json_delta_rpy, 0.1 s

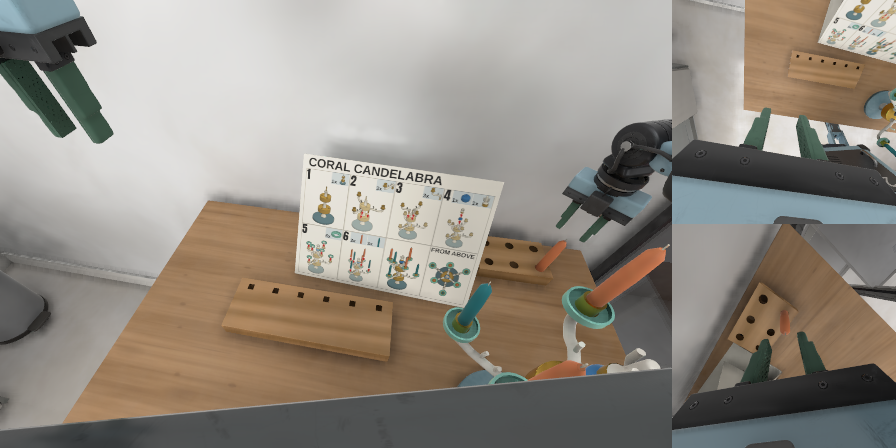R 497 -538 183, -1 0 -100, -82 -57 1, 37. L 430 235 501, 0 0 -100, -31 -95 0, 37. Base. Camera 129 -6 669, 65 -5 -75, -8 -100 0

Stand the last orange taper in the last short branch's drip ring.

{"right": {"position": {"x": -0.1, "y": -0.5, "z": -4.6}}}
